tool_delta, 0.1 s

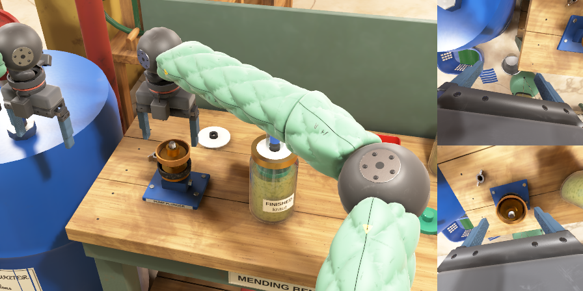R -125 712 897, 0 100 1, 97 0 -26, 98. L -384 687 877, 0 100 0, 93 0 -36, 110. Camera 1687, -2 64 77, 100 3 0

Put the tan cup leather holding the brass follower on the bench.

R497502532500499500500 L501499501500500500500
